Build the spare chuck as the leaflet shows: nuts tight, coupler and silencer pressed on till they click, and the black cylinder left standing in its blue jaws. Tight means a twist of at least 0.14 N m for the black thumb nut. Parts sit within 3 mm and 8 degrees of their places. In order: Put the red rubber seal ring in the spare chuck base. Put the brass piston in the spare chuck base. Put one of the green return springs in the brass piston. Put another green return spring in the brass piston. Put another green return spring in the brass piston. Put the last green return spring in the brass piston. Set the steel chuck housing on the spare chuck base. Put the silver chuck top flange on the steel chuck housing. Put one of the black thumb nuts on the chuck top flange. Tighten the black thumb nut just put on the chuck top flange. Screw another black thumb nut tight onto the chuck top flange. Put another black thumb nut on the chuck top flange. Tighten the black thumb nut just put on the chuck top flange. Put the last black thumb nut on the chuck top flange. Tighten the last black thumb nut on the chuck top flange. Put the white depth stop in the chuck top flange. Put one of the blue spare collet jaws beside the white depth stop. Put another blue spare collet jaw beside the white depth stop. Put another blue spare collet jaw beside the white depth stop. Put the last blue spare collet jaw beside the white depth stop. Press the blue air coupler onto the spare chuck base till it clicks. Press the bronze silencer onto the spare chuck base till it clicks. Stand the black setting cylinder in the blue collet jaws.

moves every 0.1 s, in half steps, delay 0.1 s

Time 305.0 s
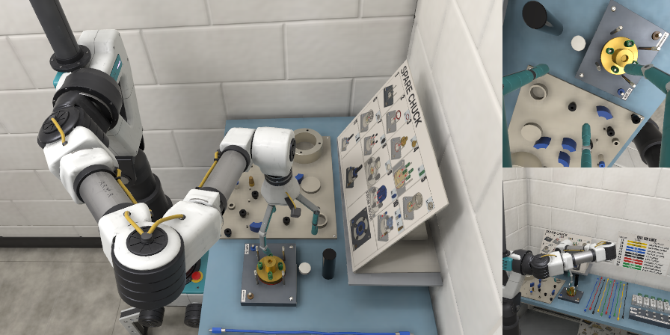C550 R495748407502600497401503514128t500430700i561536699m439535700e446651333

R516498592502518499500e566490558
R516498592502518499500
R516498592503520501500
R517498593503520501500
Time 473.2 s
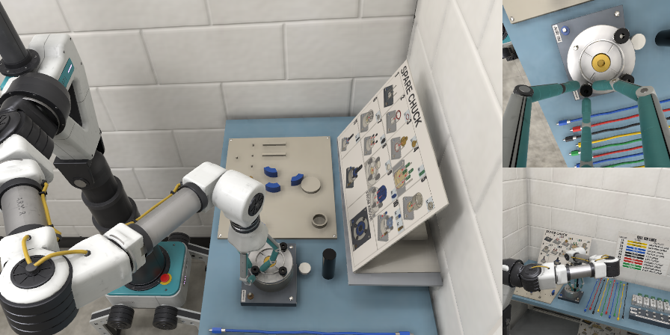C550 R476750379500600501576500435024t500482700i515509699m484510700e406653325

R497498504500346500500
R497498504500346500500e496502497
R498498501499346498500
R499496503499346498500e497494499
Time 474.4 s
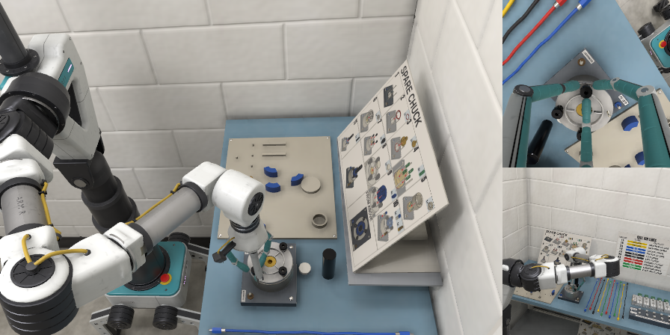C550 R476750379500600500460500592024t500482700i516509699m484510700e406653325

R499496503500346500500
R498496501499346498500e497500499
R498498501499346498500
R498496501499346498500
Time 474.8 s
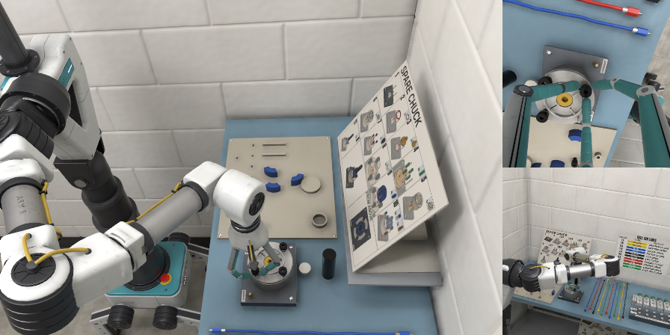C550 R476750379500600501404500526024t500482700i516509699m484510700e406653325

R497498504500346500500e496502497
R497498504500354500500
R497498504500394500500
hold
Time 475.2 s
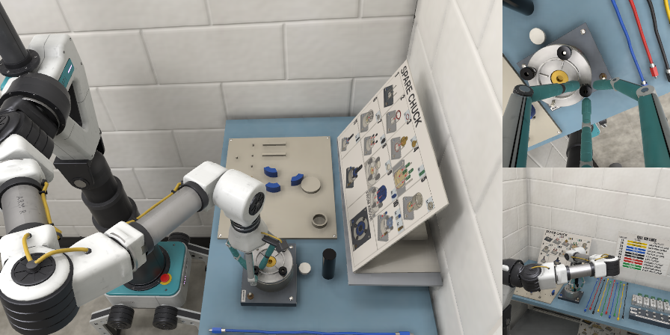C550 R476750380500600500418500443024t500482700i516509699m484510700e406652325

R498496501
hold
hold
hold
hold
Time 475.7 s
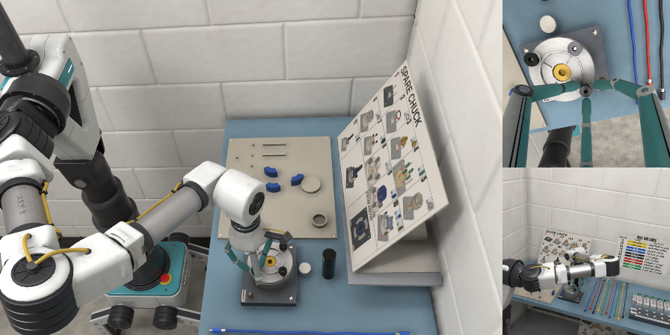C550 R476750379500600500427500431024t500482700i516509699m484510700e406653325

Rt500504500i498499500m503498500
Rt500506500i496498500m505497500
R497498504500506500500t500506500i496498500m505497500
R497498504500514500500t500500499i496498500m505497499
R497498504500538500500t500503499i499500500m502498499
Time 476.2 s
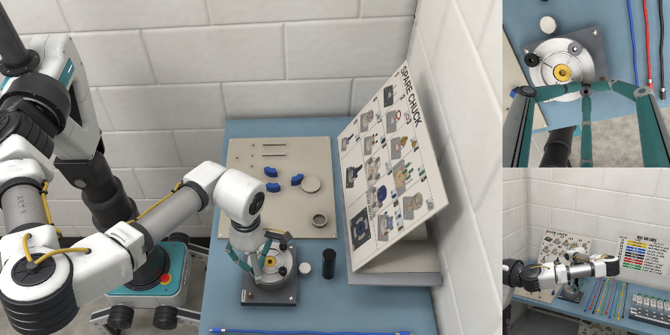C550 R476750380500600501426500432018t500485700i513508700m487508700e406653325

R498498501500562500500t500509497i492496497m508494497e497496499
R499498503500594500500t500515496i485492494m514490494
R498498501500616500500t500518493i480489491m519487491
R498498501500630500500t500517494i481489492
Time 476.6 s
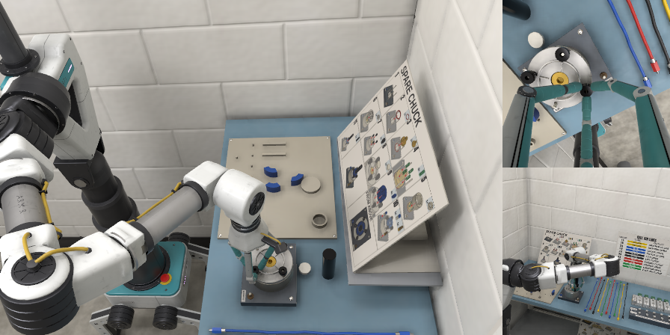C550 R476750380500600501406500465015t500486700i512507699m489507700e406652325

R496498502500634500500e497500499
R496498502498636501500
R496498502498636501500
R496498502498638501500
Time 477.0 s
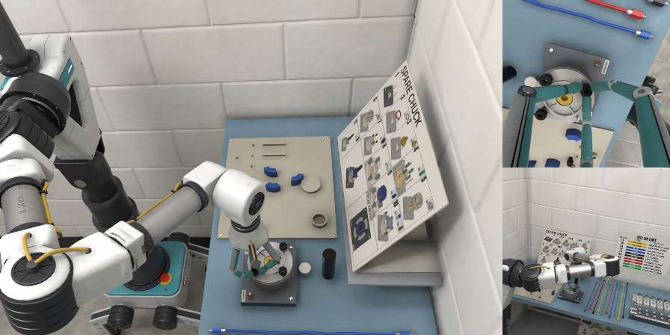C550 R476750380500600501409500541014t500487699i512507699m489507699e406652325

R496498502500638500500e496502497
R496498502500638500500
R496498502500636500500
R496498502500636500500e497500499
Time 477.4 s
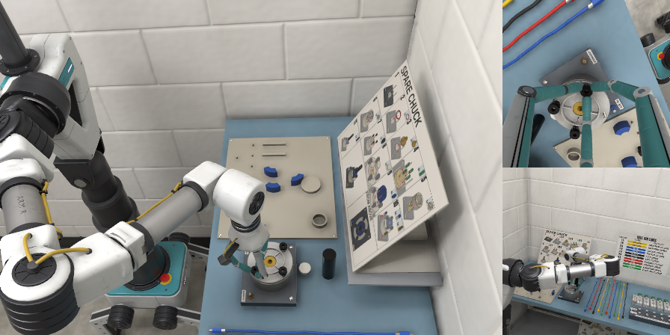C550 R476750380500600500466500594014t500487699i512507699m489507699e406653325

R496498502500636500500
R496498502500638500500
R496496502500638500500e496502497
R496498502500638500500
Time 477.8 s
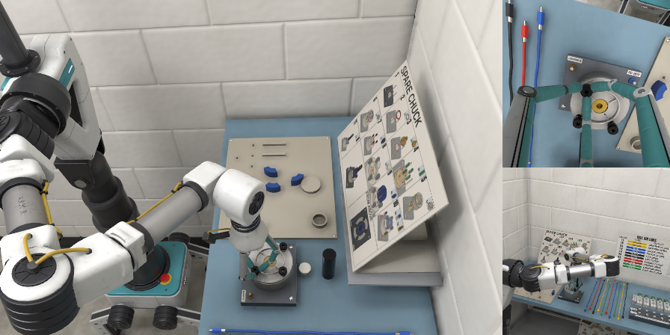C550 R476750379500600500543500590014t500487699i512508699m489507699e406653325

R497498504500636500500i481487492
R497498504500636500500e496500497
R497498504500638500500
R497498504500638500500
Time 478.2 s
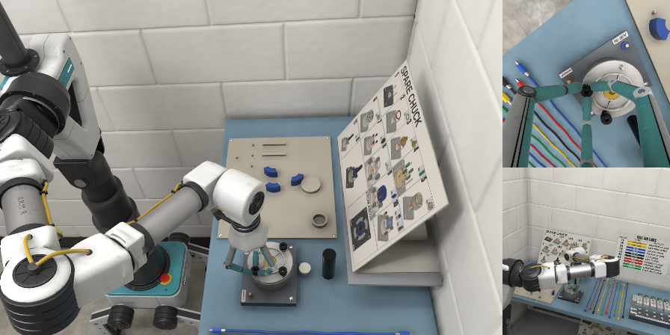C550 R476750379500600500595500532014t500487699i512507699m489508699e406653325

R497498504500638500500e496502497
R497498504502636499500
R497498504502636499500
R499498503500636500500e496502497
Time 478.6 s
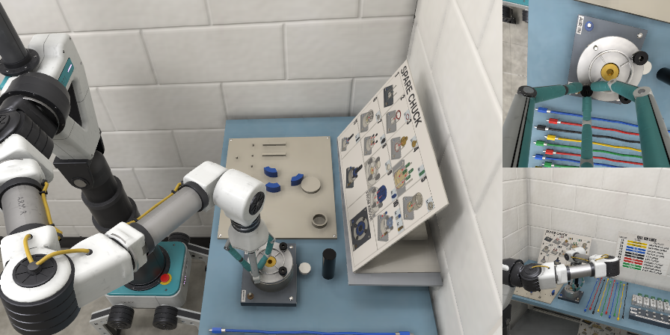C550 R476750380500600500589500454014t500487699i512507699m489508699e406653325

R499498503500638500500
R499498503500638500500e497498499
R499498503500638500500
R499498503500636500500
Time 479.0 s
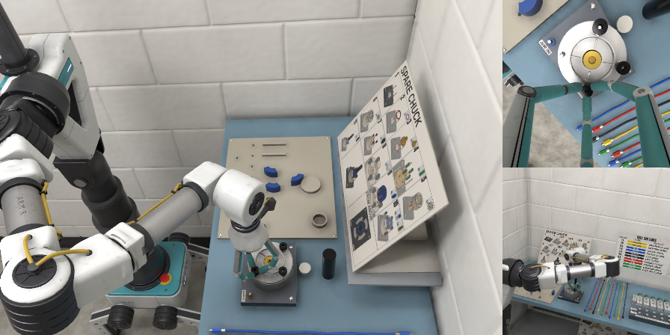C550 R476750380500600501529501404014t500487699i513507699m490508699e406653325

R499498503500630500500e496504497
R498498501500592500500
R498498501499550498500
Ri480488491m517486492
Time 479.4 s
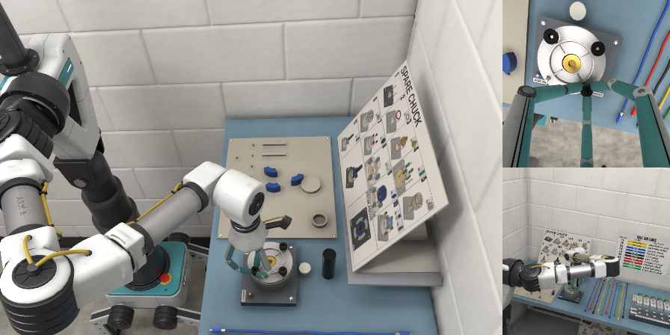C550 R476750380500600501464501407014t500487699i513507699m490508699e406654325

hold
hold
hold
R498498501500494500500t500508497i490494496m509493496
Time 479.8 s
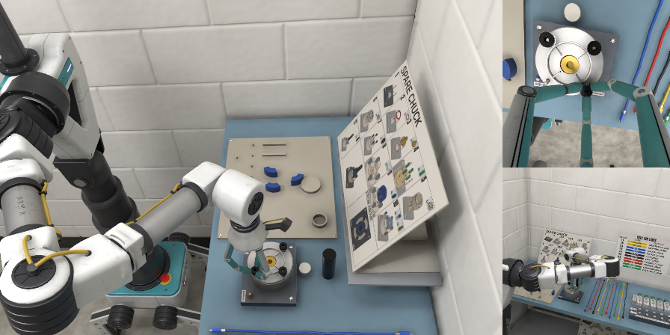C550 R476750380500600500460500408014t500487699i512507699m489507699e406654325

R498498501500482500500t500501500i500500501m501500500
R499498503500444500500t500499500i501500500m499501500
R499498503500404500500t500499500i502501500m499501500e501496502
R499498503498374501500t500498500m499501500
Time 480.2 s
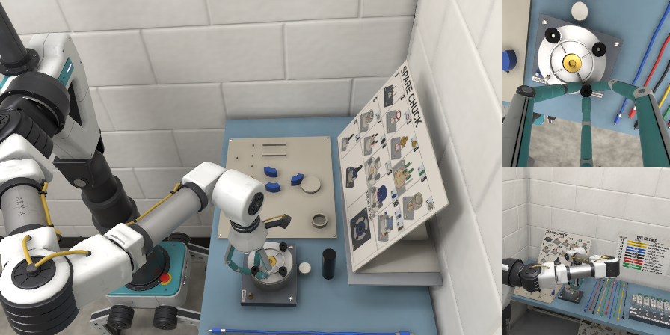C550 R476750380500600501477501403018t500485700i513508700m487508700e406654325

R496496502500362500500t500498500i502501500m499501500
R496496502500358500500t500498500m499501500e497498499
R496498502500356500500
R499498503500356500500m498501500
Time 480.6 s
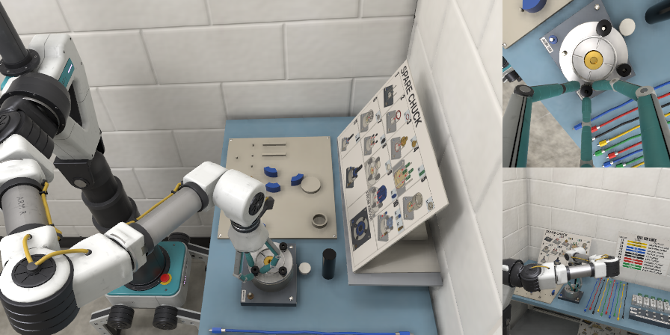C550 R476750379500600501553501415022t500482700i515509699m486509700e406653325

R499498503499356498500
R499498503500358500500e496500497
R496498502500358500500
R497496504500358500500
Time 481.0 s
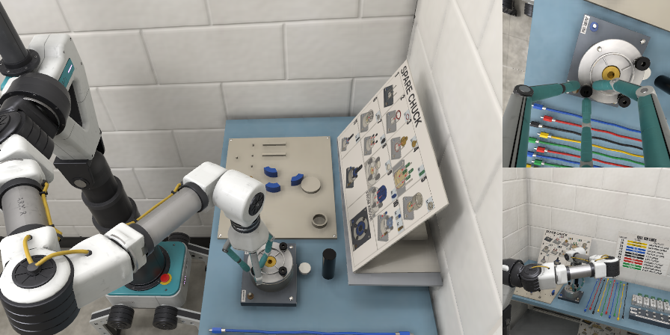C550 R476750379500600500598500483024t500482700i516509699m484510700e406654325

R497498504500356500500e496500497
R498498501499356498500
R498498501499356498500e497496499
R498498501500356500500
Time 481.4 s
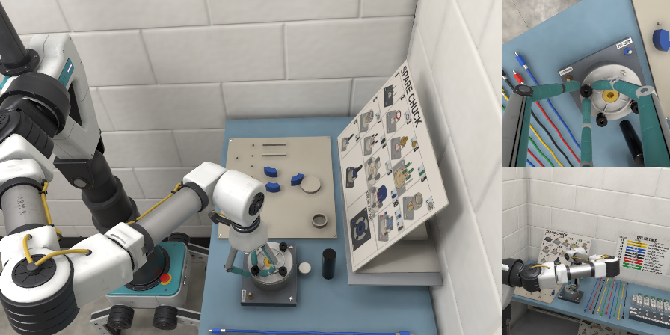C550 R476750380500600501579499561024t500482700i516509699m484510700e406653325

R497496504500356500500
R497496504500358500500e497498499
R497498504499358498500
R498498501499358498500
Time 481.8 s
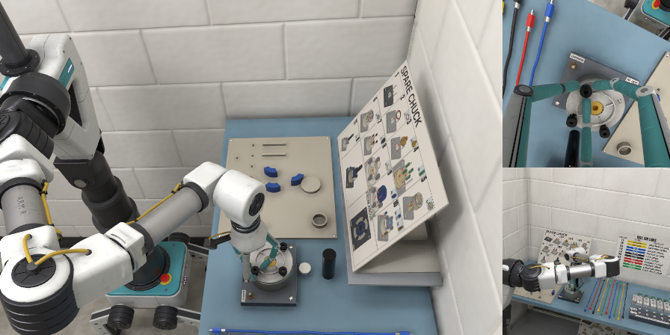C550 R476750380500600501508499600024t500482700i516509699m484510700e406653325

R499496503499356498500e500502500
R498496501500356500500
R499496503499356498500
R499498503499358498500e497498499
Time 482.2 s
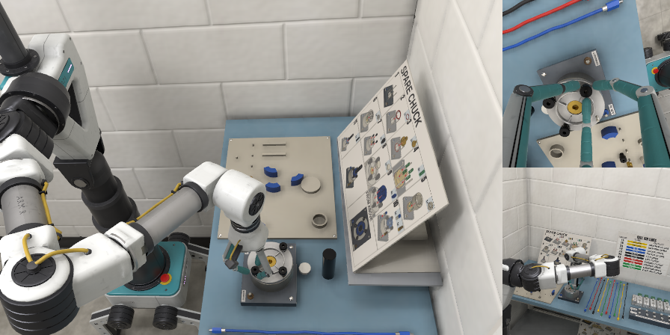C550 R476750380500600501431499573024t500482700i516509699m484510700e406653325

R496498502499358498500
R496498502500356500500
R497496504500356500500e496502497
R498498501500356500500
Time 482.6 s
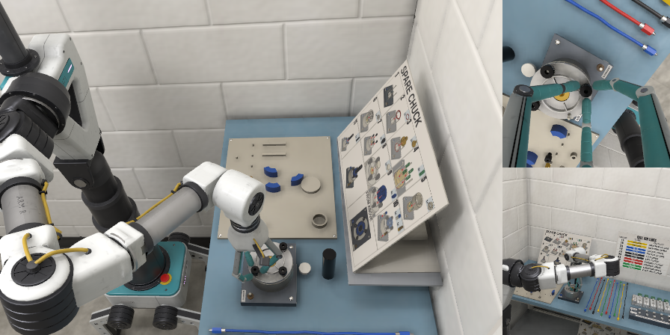C550 R476750380500600501400500498024t500482700i516509699m484510700e406653325

R499498503499364498500e497496499
R498498501499404498500
R497496504499448498500
hold
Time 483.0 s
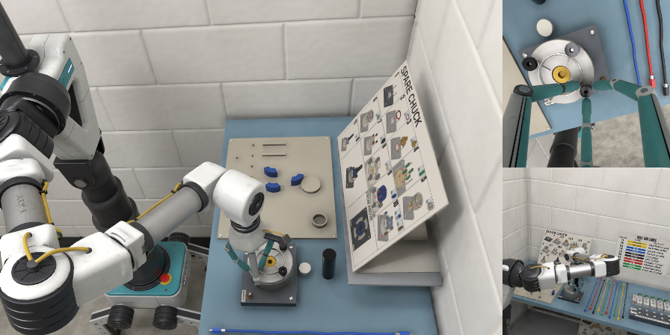C550 R476750380500600500425500434024t500482700i516509699m484510700e406652325

R496498502
hold
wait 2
R499498503t500504500i498499500m503498500
R499498503500502500500t500506500i496497500m505497500
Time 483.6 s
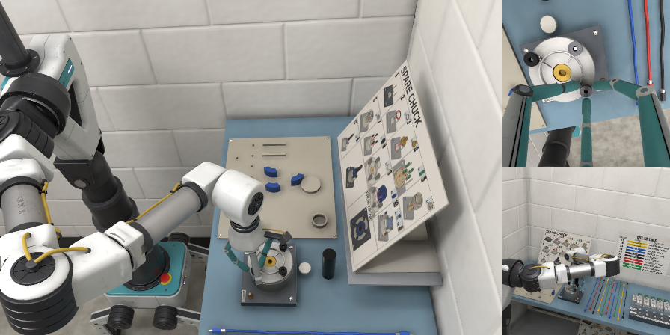C550 R476750379500600500428501431024t500482700i516509699m484510700e406652325

R499498503500506500500t500506500m505497500
R499498503500514500500t500500499i496497500m505497500
R496498502500538500500t500506497i493496497m507495497
R498498501500564500500t500513495i486492494m514491493
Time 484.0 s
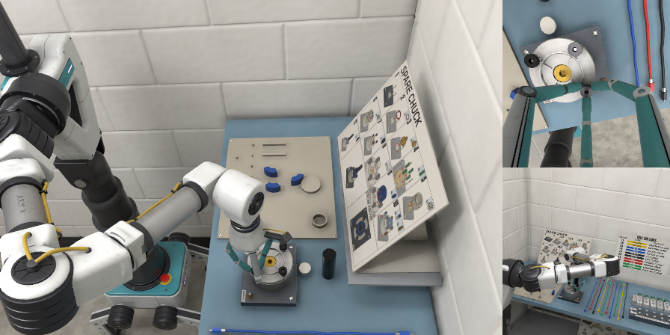C550 R476750380500600500426501433017t500485700i513507700m488508701e406652325

R499498503500594500500t500518494i480490491m519488491
R499496503500616500500i481491492e500502500
R497496504500630500500t500511497i487495495m512490495
R496496502500634500500m511489495e497496499
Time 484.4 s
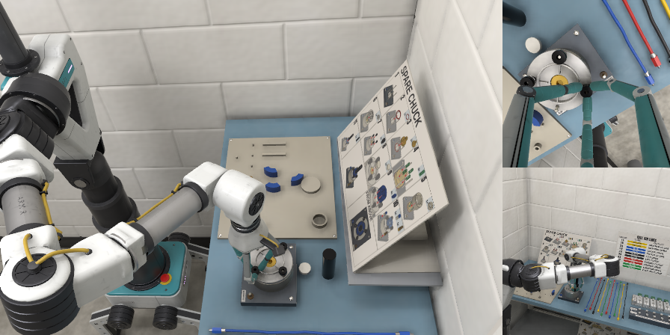C550 R476751380500600500403500474014t500487699i512506699m489508699e406653325

R496496502500636500500t500512496i484493494m513488494
R496496502500636500500t500514495i482492493m515487493
R499496503500638500500t500516494i481491492m518486491e500502500
R499496503500638500500
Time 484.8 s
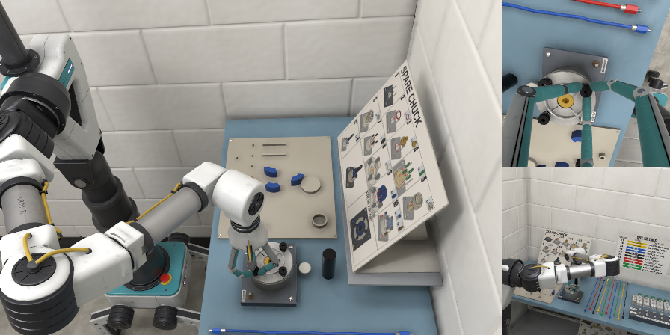C550 R476751380500600500413500550015t500486699i512506699m489508700e406653325

R497496504500638500500
R497496504500636500500t500515495e496502497
R497496504500636500500
R497496504500636500500e496500497
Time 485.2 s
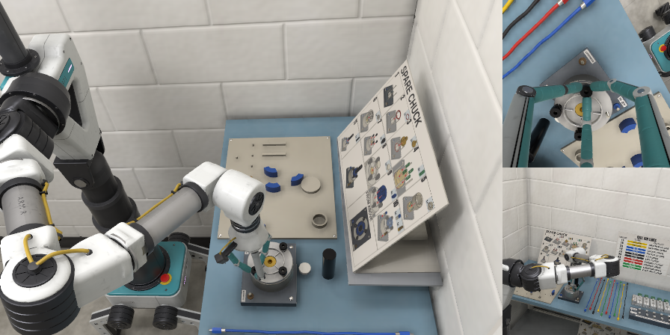C550 R476751380500600500475500597014t500487699i512506699m489508699e406653325

R499496503500638500500
R498496501500638500500e497498499
R498496501500638500500
R499496503500636500500
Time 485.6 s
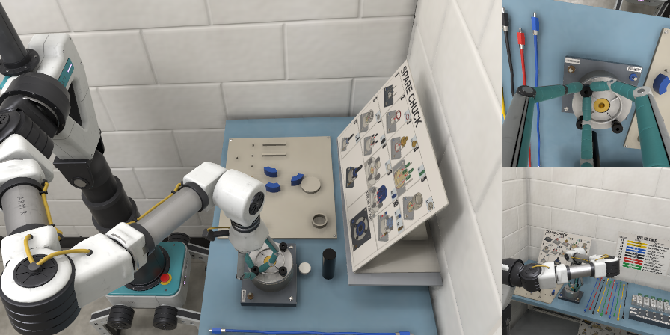C550 R476751380500600500552500585014t500487699i512506699m489508699e407653325

R499496503500636500500m517485491e496502497
R499496503502636499500
R496496502500638500500
R496498502500638500500e496504497
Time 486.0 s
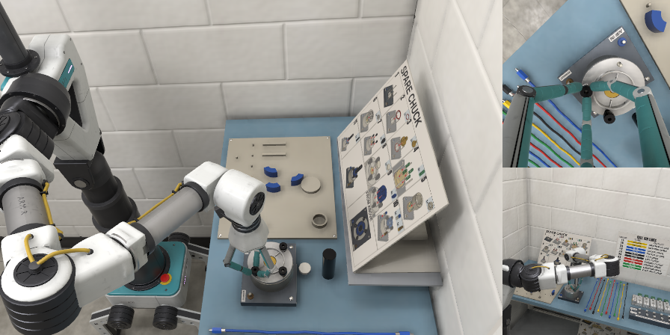C550 R476751380500600500597500523014t500487699i512506699m489507699e407653325

R496498502500638500500
R499496503500636500500e497496499
R498496501500636500500
R498496501500636500500
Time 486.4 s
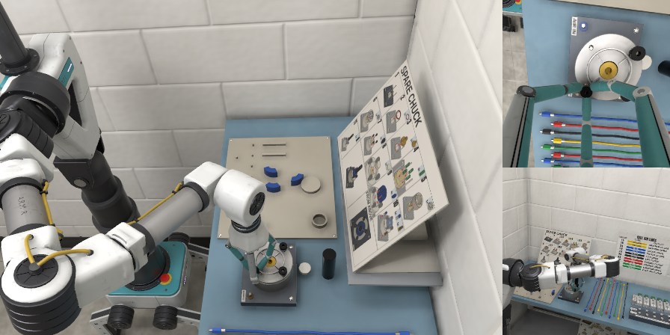C550 R476751380500600500584500446014t500487699i512507699m488507699e407653325

R496496502500638500500e497500499
R496498502499638498500
R496498502500638500500
R497498504500630500500
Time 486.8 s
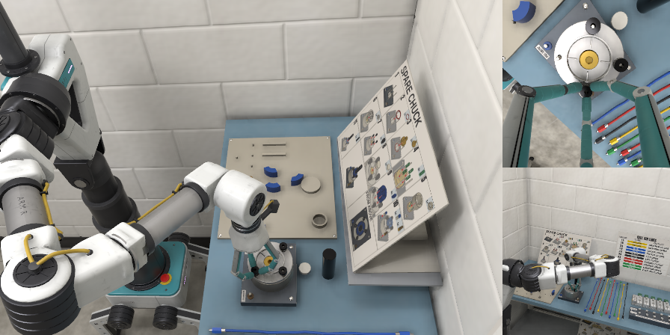C550 R476751380500600500520501402014t500487699i512506699m489507699e406653325

R496496502500592500500
R497496504500550500500i481492492m517484491
Rt500510497i486495495m511487494
hold
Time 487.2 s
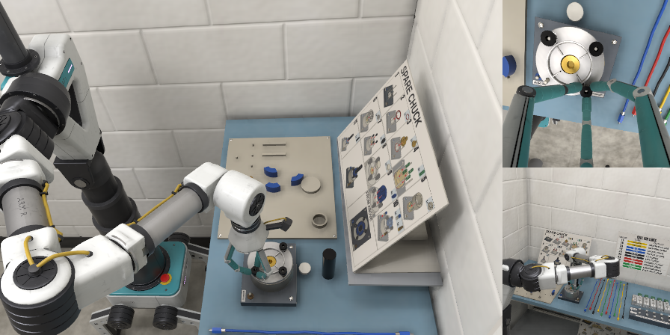C550 R476751380500600501462501408014t500487699i512507699m489507699e406654325

Ri487494495m512488494
Rt500511497i487492495m514490494
R497496504500496500500t500506498i493496497m507495497
R497496504500492500500t500500499i500499500m500499500
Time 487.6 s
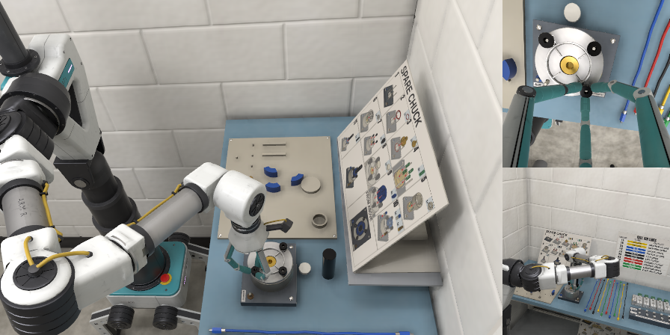C550 R476751380500600501460501408015t500486699i511508699m487506699e406654325

R497498504500464500500t500499500i501500500m499500500e501492502
R496498502497420499500t500498500i501501500m499500500
R498496501499380498500t500498501i501501500m498501500
R498498501499358498500t500498500i502501500
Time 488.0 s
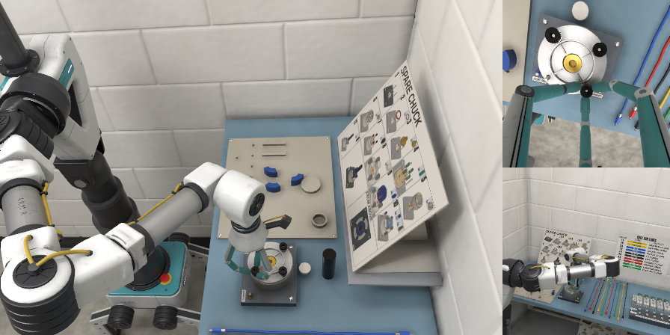C550 R476751380500600501478501403019t500485699i513510699m486506700e406653325

R498498501500352500500e497498499
R496498502500350500500t500499500i501500500m499501500
R499496503500350500500t500499500i501499500m499502500
R499496503500350500500i501499500
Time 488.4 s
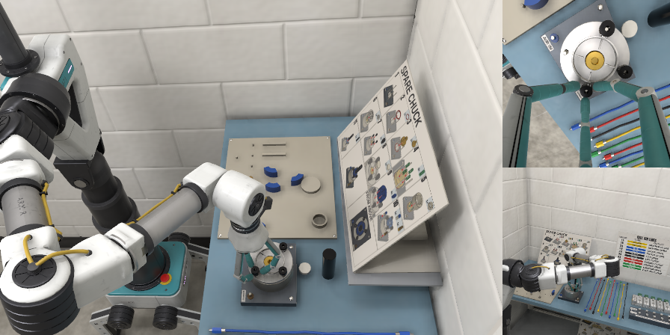C550 R476751380500600500557500418023t500483699i515511699m484507700e406653325

R499498503500350500500m500501500e500500500
R498498501500350500500
R497498504499350498500
R496498502499352498500e497500499
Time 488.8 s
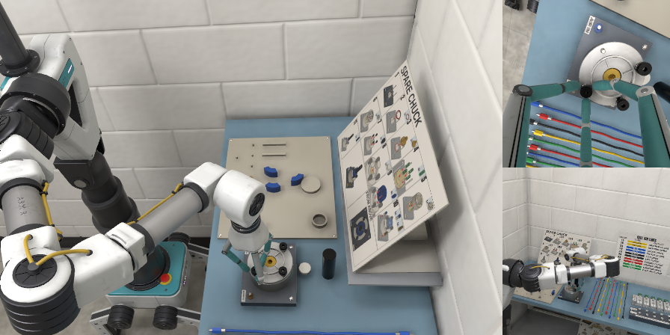C550 R476751380500600501600500492024t500482699i515510699m484509700e406653325

R496498502499350498500
R498496501500350500500i501500500
R499496503500350500500e500500500
R499498503498350501500
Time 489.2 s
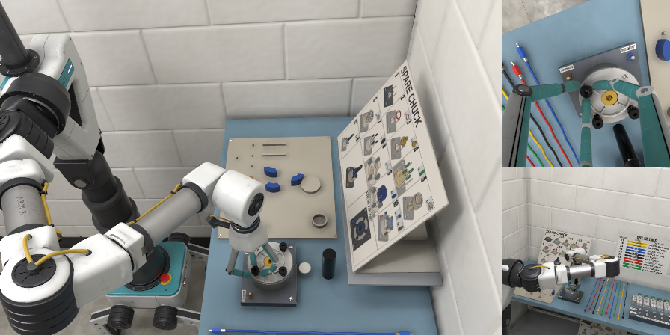C550 R476751380500600501571499571024t500482699i516510700m484509700e406653325

R499498503499350498500
R497498504499350498500e497498499
R496498502500350500500
R496496502500350500500
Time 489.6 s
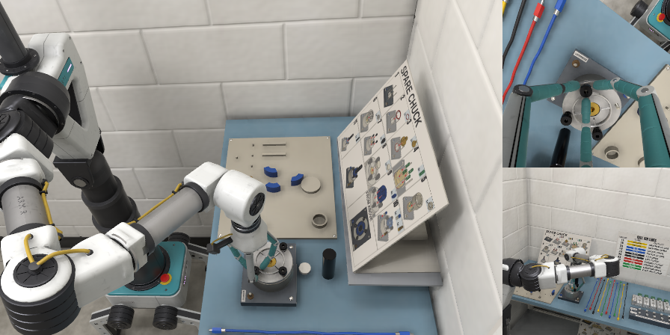C550 R476751380500600501491499600025t500482699i516510700m484509700e406653325

R499496503500350500500e496502497
R499496503499350498500
R498498501499350498500e497498499
R496498502499350498500
